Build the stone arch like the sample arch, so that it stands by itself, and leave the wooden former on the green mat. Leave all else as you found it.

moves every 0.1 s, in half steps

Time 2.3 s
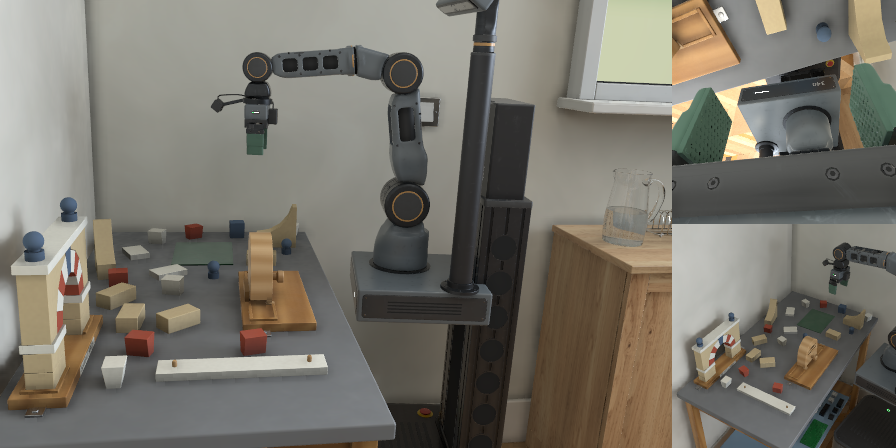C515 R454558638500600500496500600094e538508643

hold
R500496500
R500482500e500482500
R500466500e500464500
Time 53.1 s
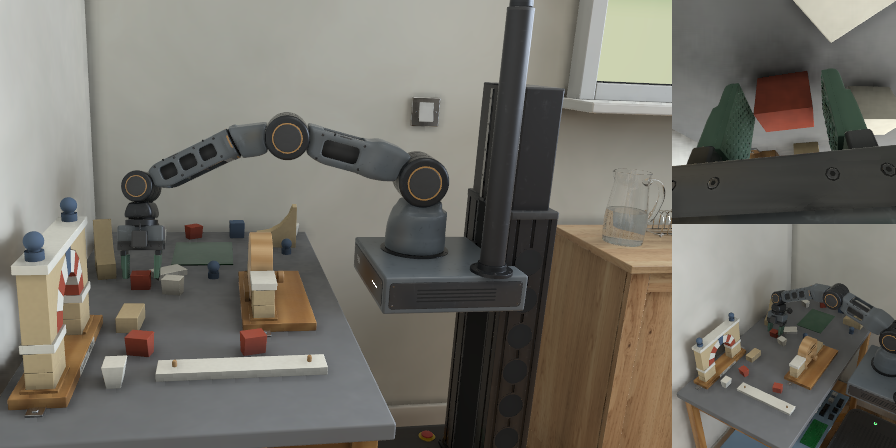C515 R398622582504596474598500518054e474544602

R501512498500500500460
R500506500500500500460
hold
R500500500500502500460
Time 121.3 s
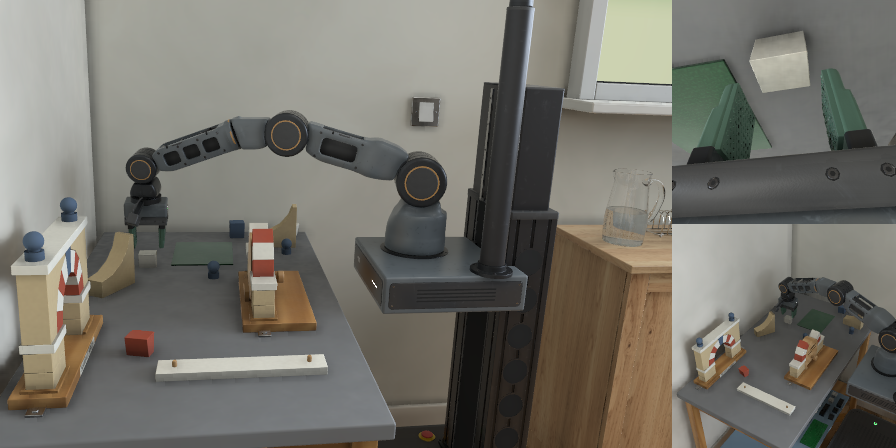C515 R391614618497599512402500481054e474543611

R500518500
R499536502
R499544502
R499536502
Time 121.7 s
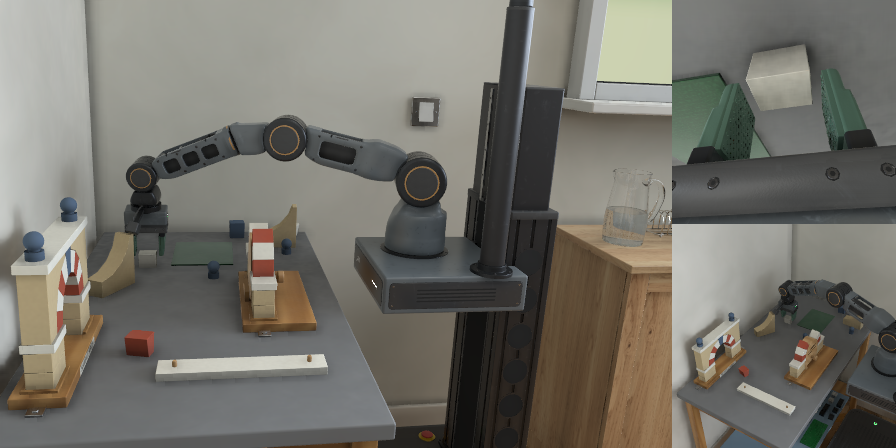C515 R391620618497599512402500481054e473546611

R499528502
R499520502500500500460
R502512501500500500460
R500506500500500500460
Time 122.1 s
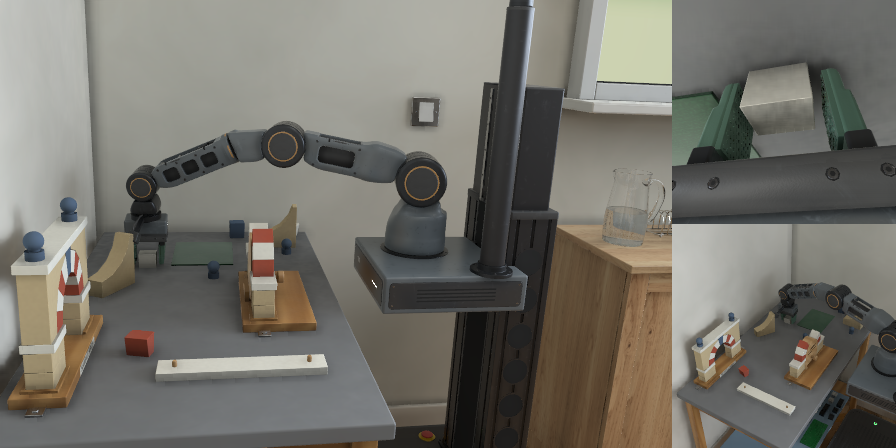C515 R391625618497599512402500481052e473549611

R500502500500500500460
R500502500500500500460
R500502500500500500490
R500502500500500500490
R500502500500500500490
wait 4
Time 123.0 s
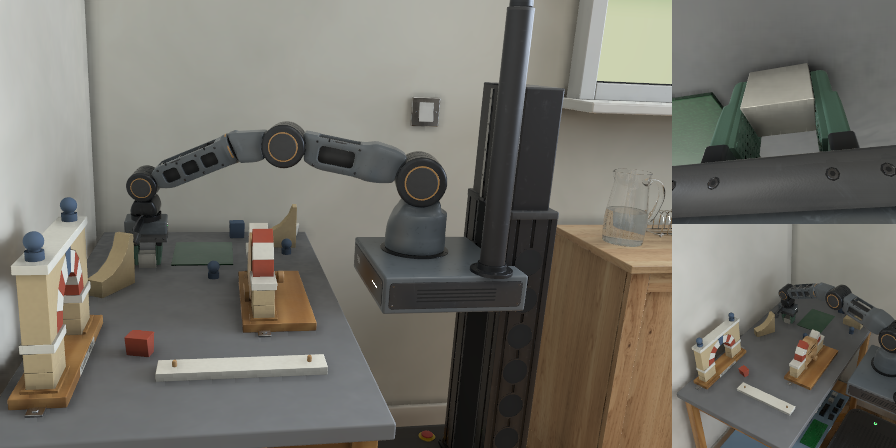C515 R391625619497599512402500481040e473549611

R503478497
R508452494503500500500
R528426480504500501500
R552418465507500501500
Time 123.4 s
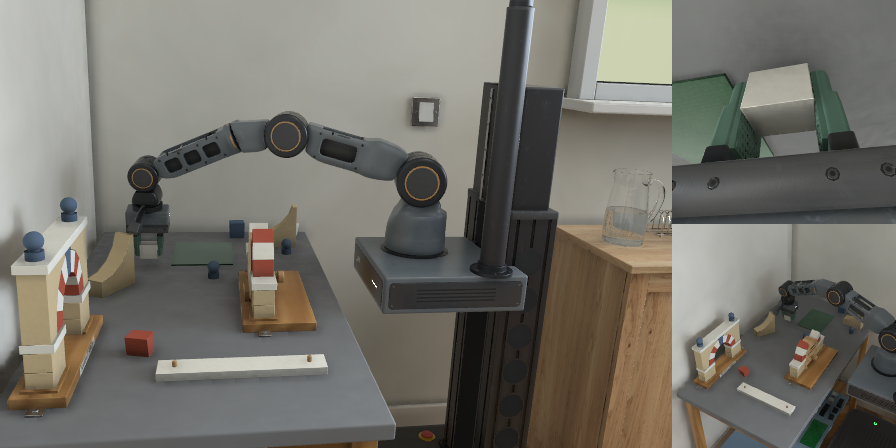C515 R393617617497599514402500481040e475540610

R570416450509500502500
R583424442511500502500
R589432437513500501500
R593438436513500501500
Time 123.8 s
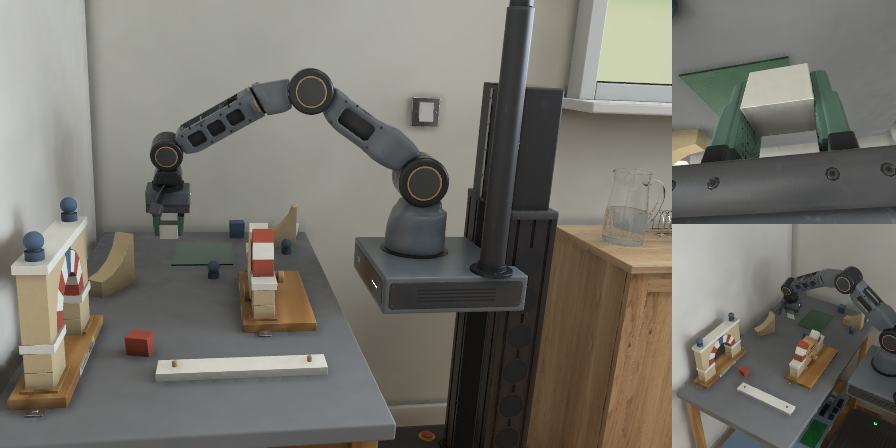C515 R410601606495598521402499481040e488516603

R595442434513502501500
R595446434514502502500
R596450433514500502500
R597452431513500501500
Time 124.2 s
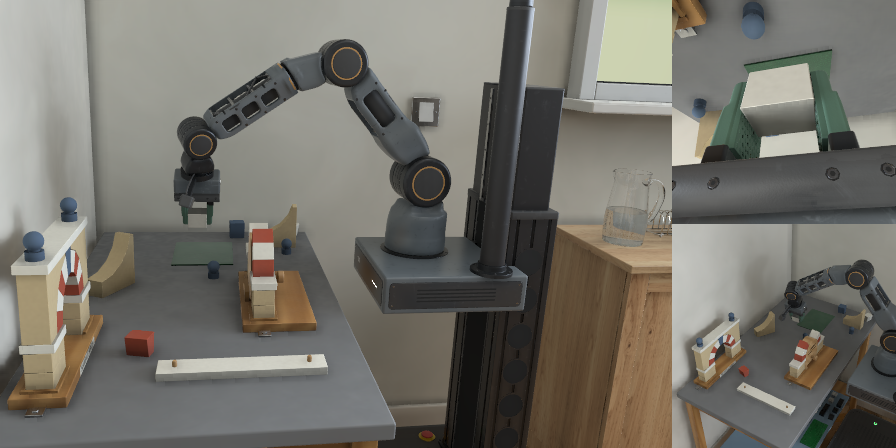C515 R429590592493595531402499481040e504502596

R597456431513502501500
R599460430513502501500
R597466428513500501500
R596472427511500502500
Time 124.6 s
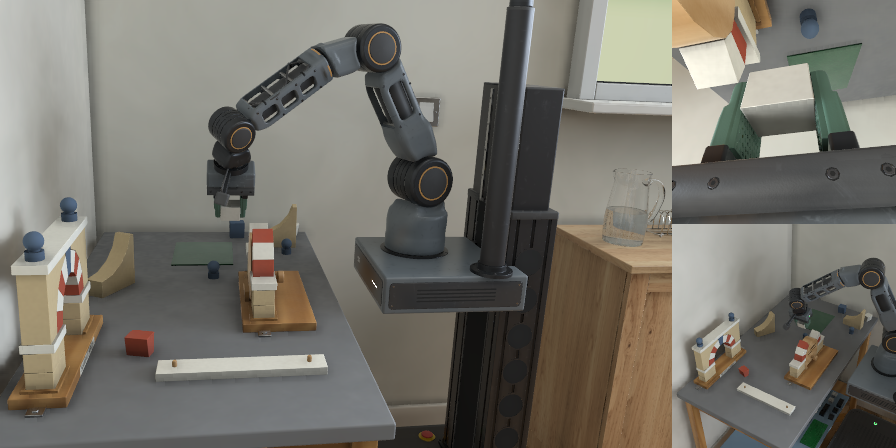C515 R450581577492591540402499481040e519494592

R586484435510500501500
R571498446506502500500
R545516460504502498500
R522528474
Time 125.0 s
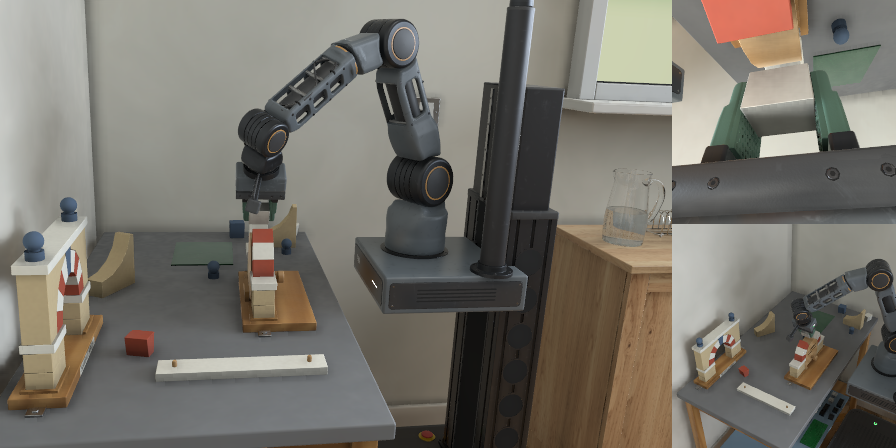C515 R465580566491589544402500482040e525493589

R508522488
R504508495
hold
hold
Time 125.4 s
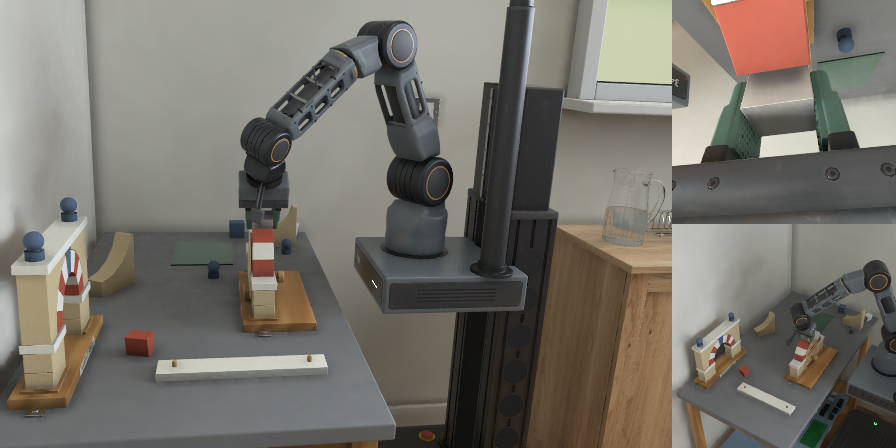C515 R466583565492589545402500482040e524493588

R498508499
R500514497
R500518494
R501516496
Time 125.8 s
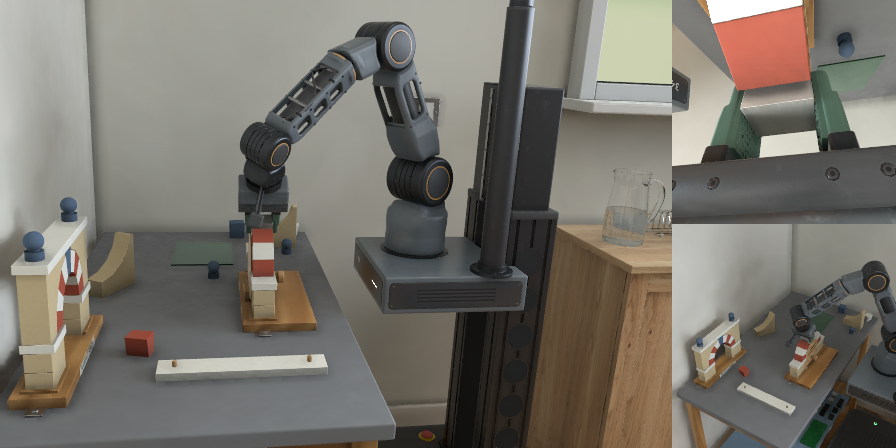C515 R466586564492589545402500482040e523494587

R500510497
R500504500500500500514
hold
R500500500
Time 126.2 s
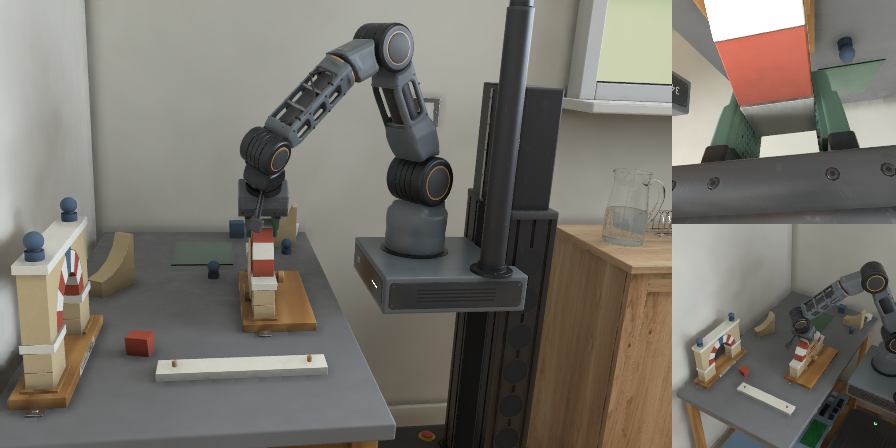C515 R466587564492589545402500482040e522495586

hold
hold
hold
hold
hold
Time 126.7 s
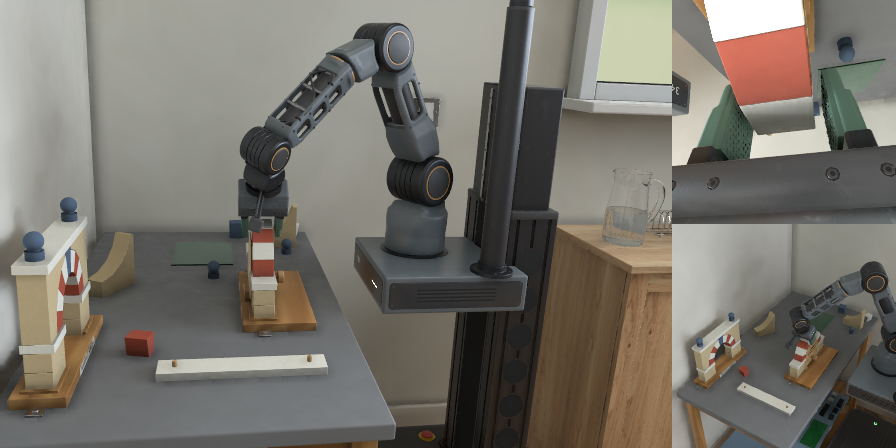C515 R466587564492589545402500482054e522495586

R501474493
R503446484
R503432479
R497438473
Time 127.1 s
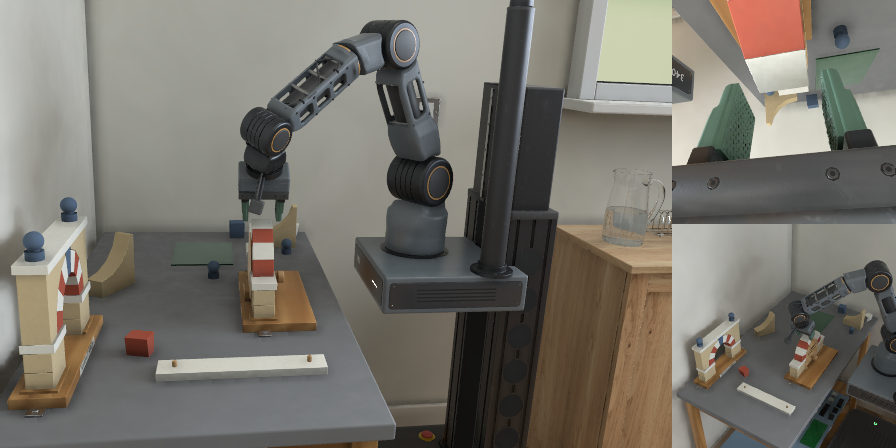C515 R466576560492589545402500482054e525493587

R476460458496502499500
R458486439491504498500
R438512422477508496500
R427530410463510494500
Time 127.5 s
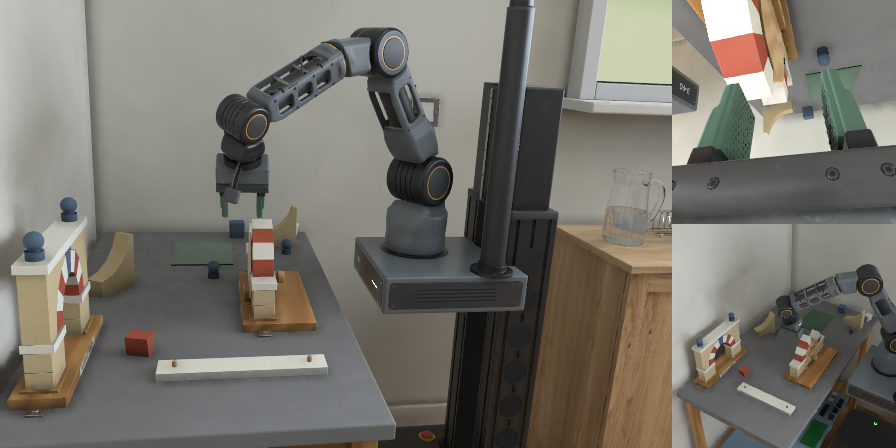C515 R456574546496594535401500486054e520497582

R424540407453514496500
R424546407447516496500
R427548410444518497500
R426552411443518498500
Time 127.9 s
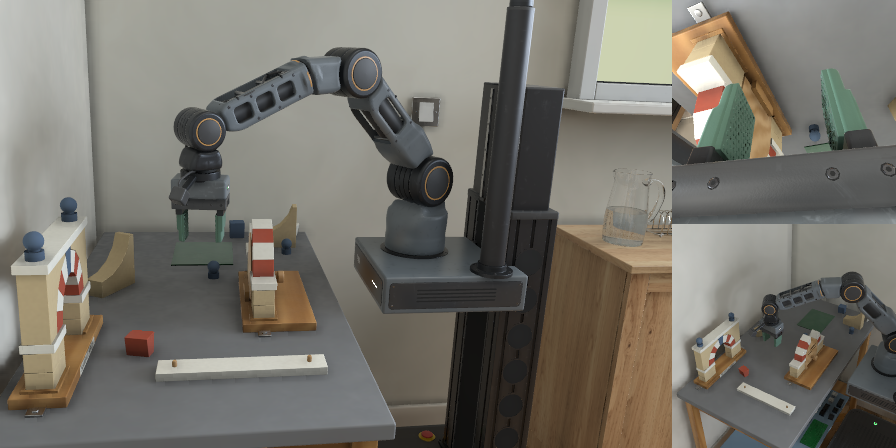C515 R441584527501600499400501498054e507507576

R426556411445518502500
R427560413449516503500
R432564417458514503500
R438570425468512504500
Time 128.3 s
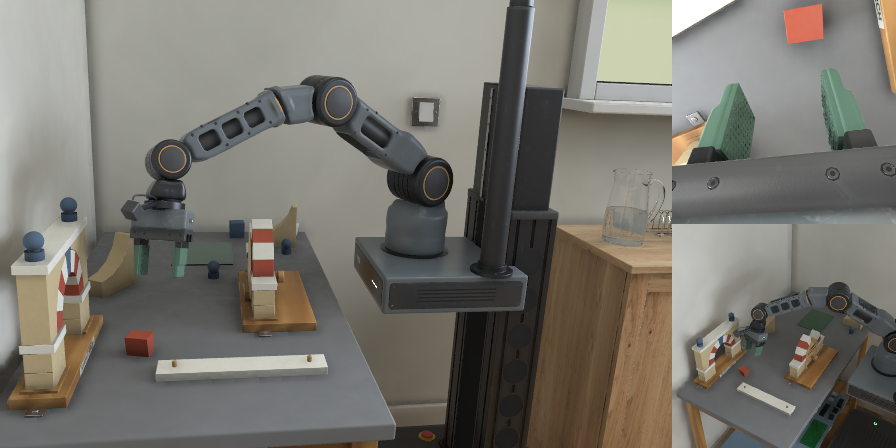C515 R426596509498594467400500508054e495521572

R458574442480506504500
R476574461
R488566474
R495552482
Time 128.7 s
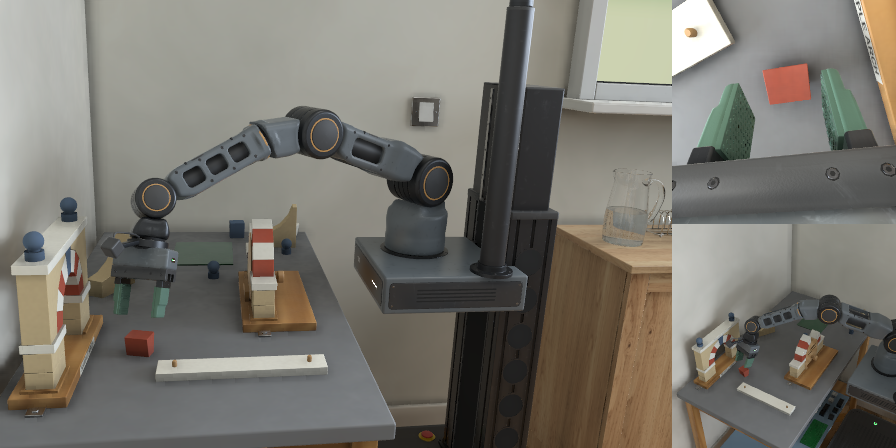C515 R421611501496592462400500510054e489536567

R498528490
R500510497
hold
hold
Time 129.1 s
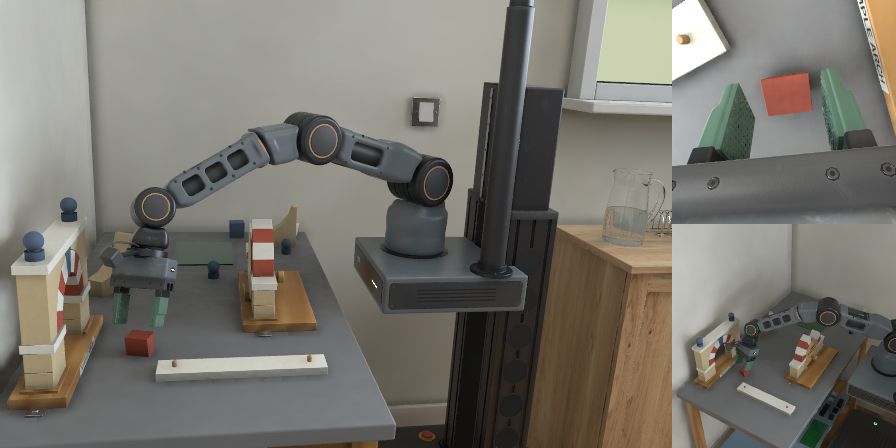C515 R421613501496592462400499510054e488539566

R500518494
R498538487
R499546486
R498538487
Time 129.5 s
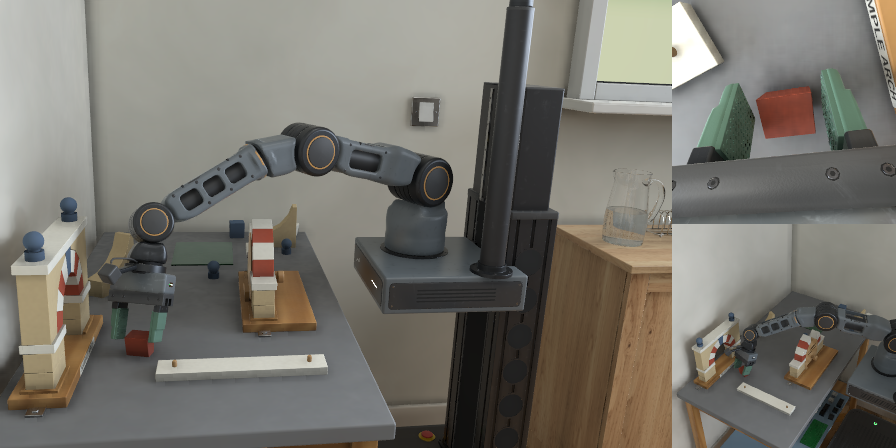C515 R421620498496592462400499510054e488545565

R499528492
R500522494498500499460
R500512497498500499460
R500506500500500500460
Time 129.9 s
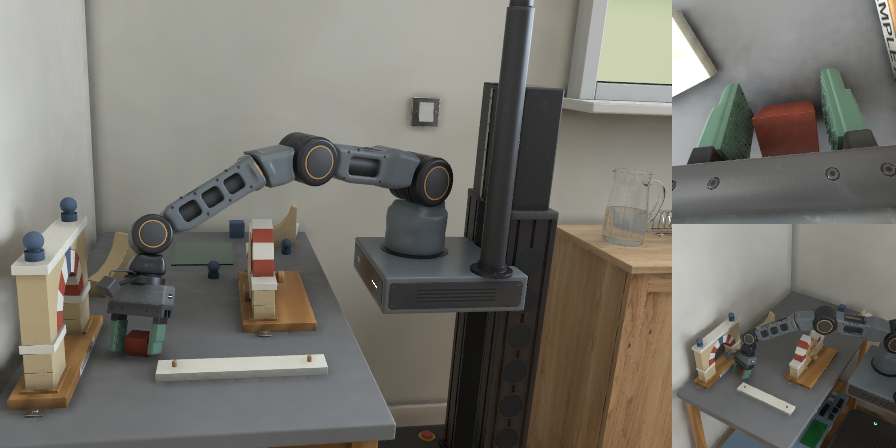C515 R421624497496592461400500510050e487549564

hold
R500500500500500500460
R500500500500500500490
R500500500500500500490
R500500500500500500490
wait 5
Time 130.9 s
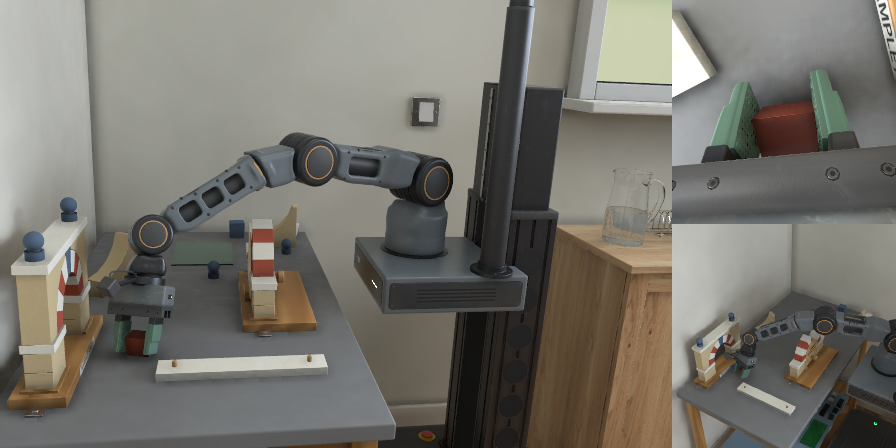C515 R421624497496592461400500510040e487549564

R500476503
R503450508
R513424525
R524412545
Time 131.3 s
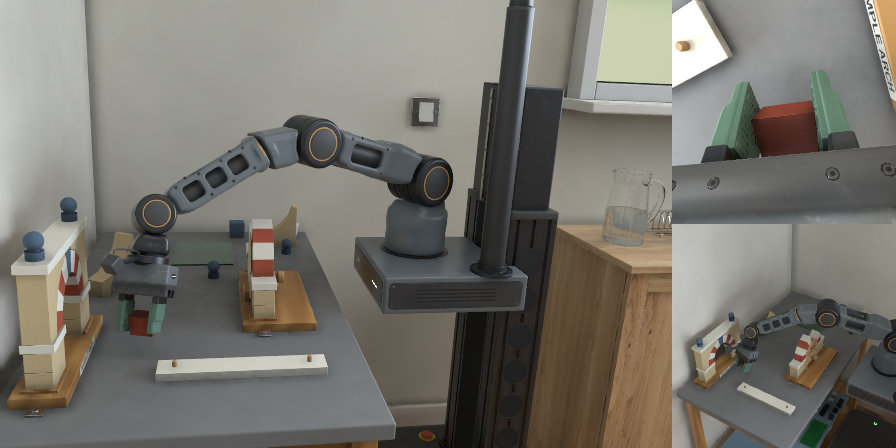C515 R423613500496592461400500510040e488541565

R534404564494498500500
R542406574486494501500
R547414580479490500500
R547418583476488500500
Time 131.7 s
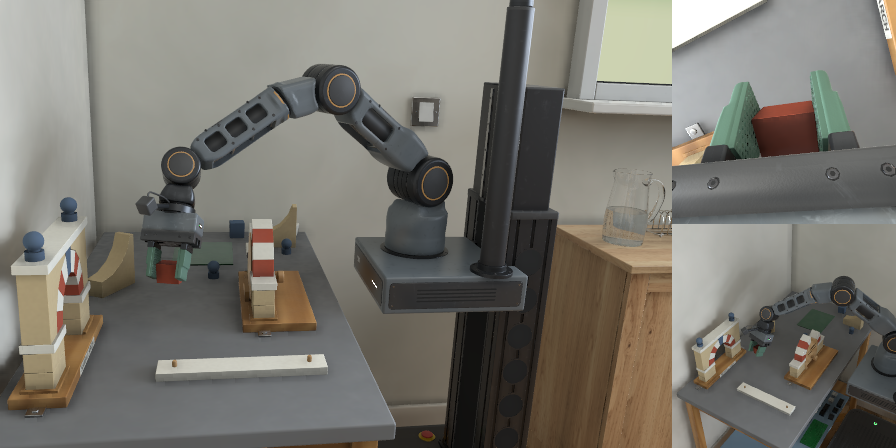C515 R432594516497587451400499505040e497516577

R548420585472488499500
R550424586469488499500
R551428590467486498500
R553432594466484499500
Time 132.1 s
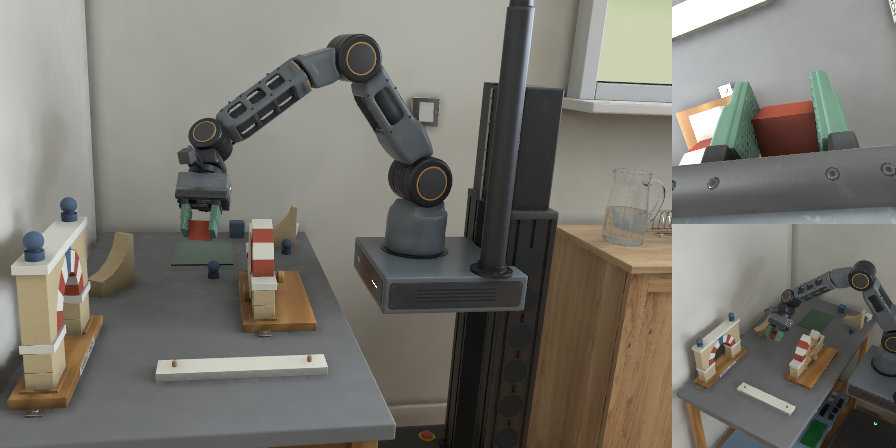C515 R442579534502574433400500497040e508500592

R555438596466484497500
R556446597467486495500
R557456602469488496500
R558468607471488496500
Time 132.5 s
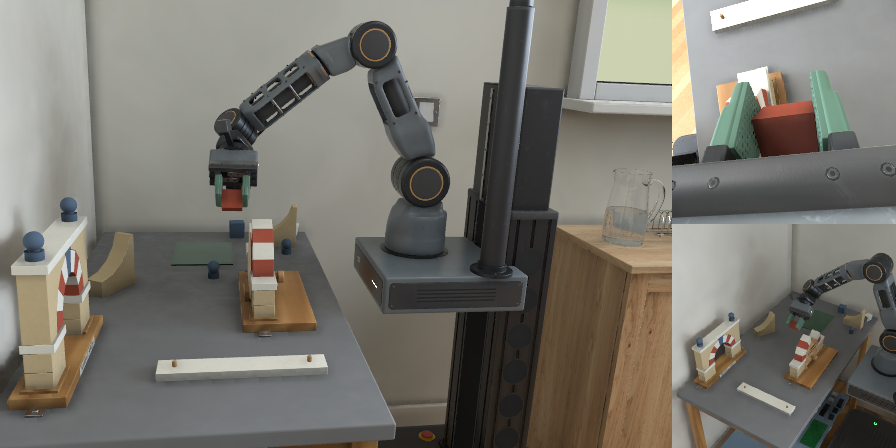C515 R454569555510557418401499488040e517493604

R557494602474488496500
R550524592480490496500
R534552570487494497500
R520566544
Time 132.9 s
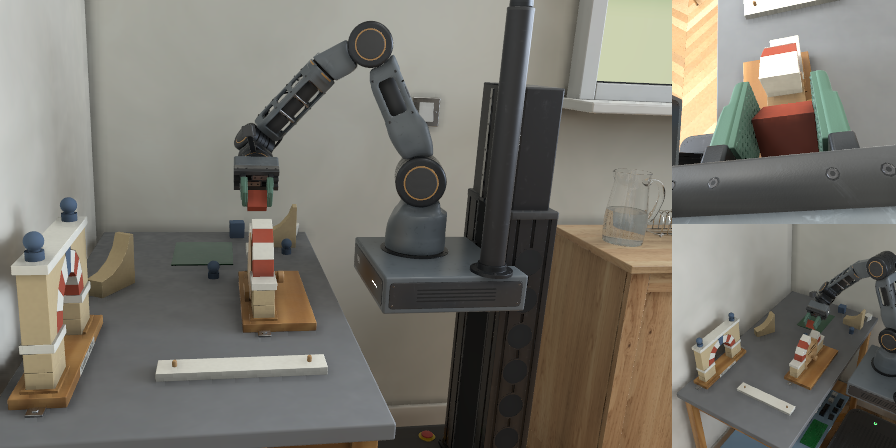C515 R463575572515546412402499483040e517493611

R509566524
R502550510
R500528503
hold
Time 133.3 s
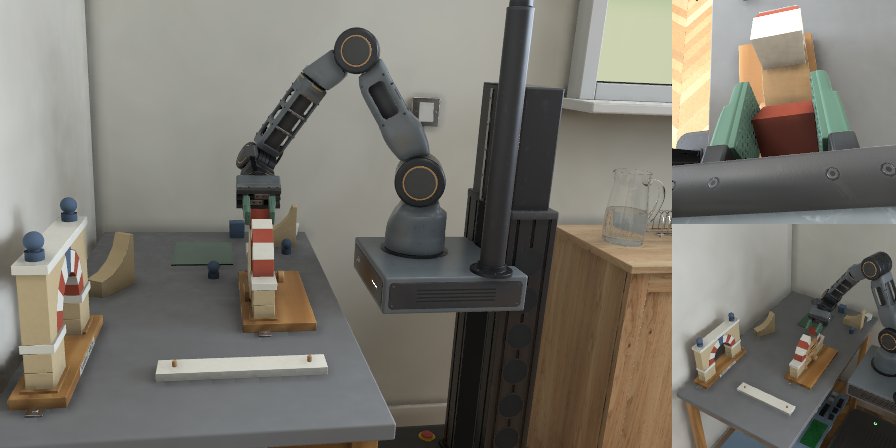C515 R464583574516546413402500482040e511497612

hold
hold
R499508502
R500514503
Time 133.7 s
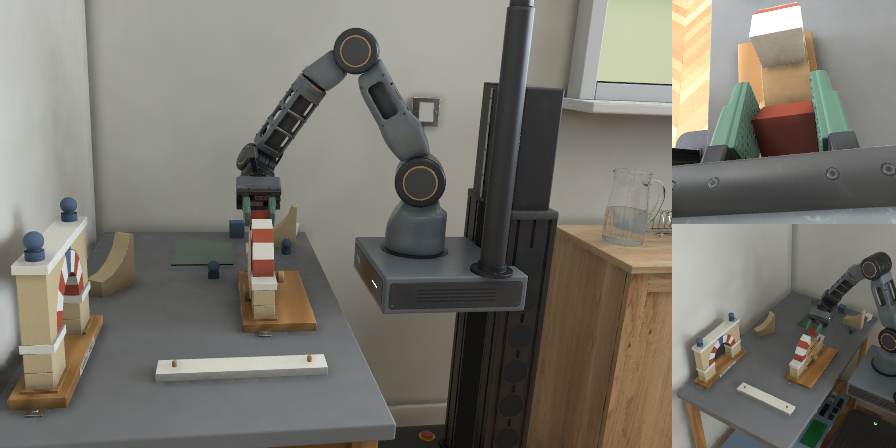C515 R464585574515546413402500482040e510497612

R499516504
R500514503
R499510502
R500506500500500500514
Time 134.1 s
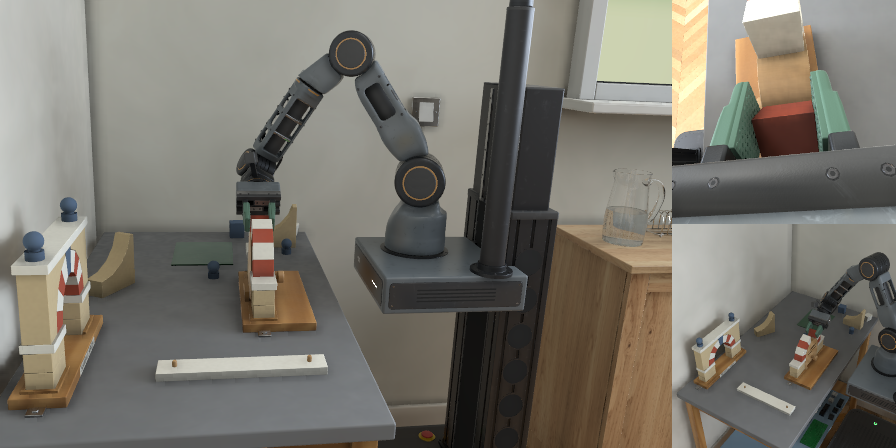C515 R463587574515546413402500482040e508498613

hold
hold
R500500500
hold
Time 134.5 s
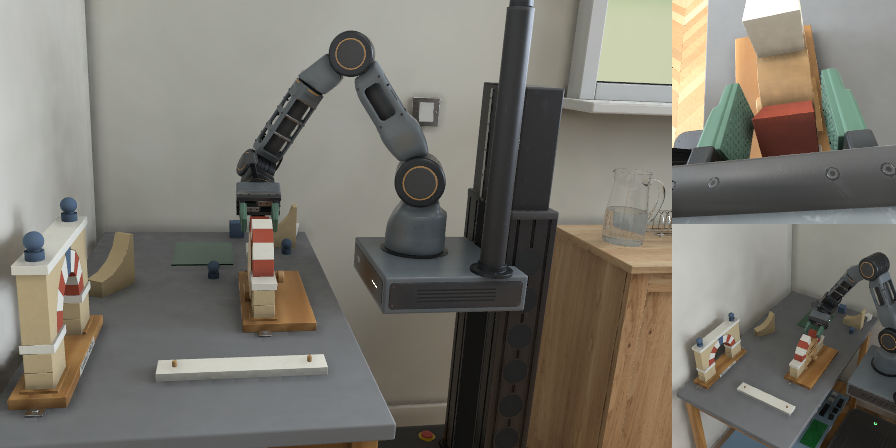C515 R464587574515546413402500482054e508498613

hold
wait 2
R497476519
R494450537
R488426556
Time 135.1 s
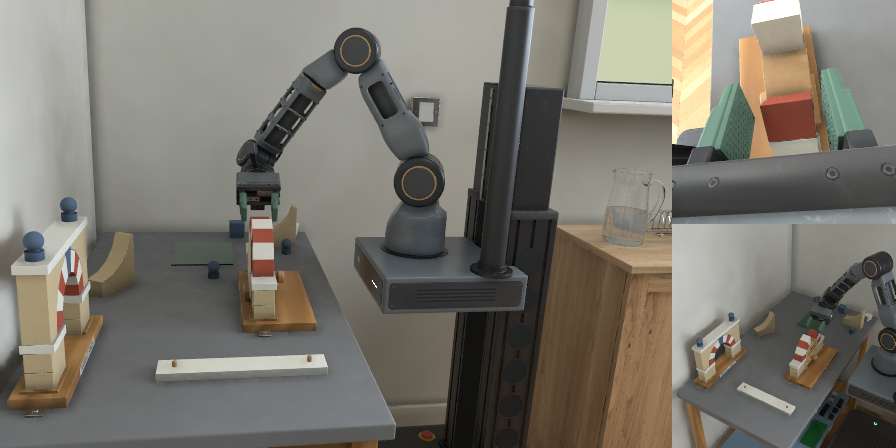C515 R463581579515546413402500482054e511497614

R487414563
R487412566
R491414562
R494416559
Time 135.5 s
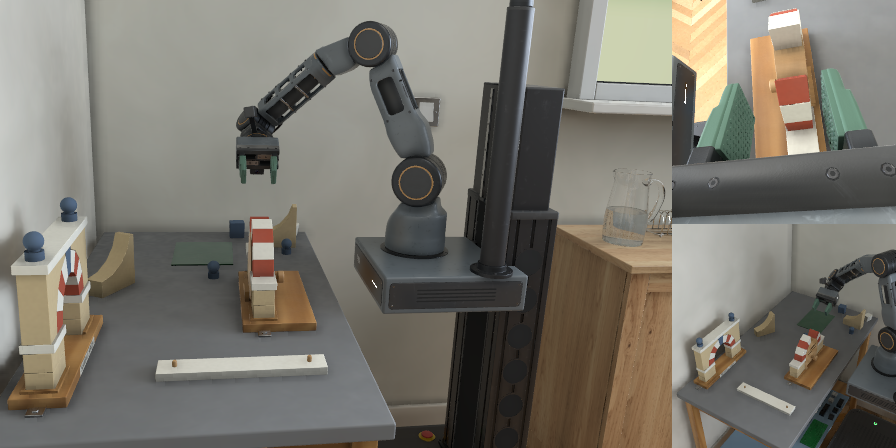C515 R460562593515546413402499483054e519493617

R500416561
R507432583
R513454604
R515480619
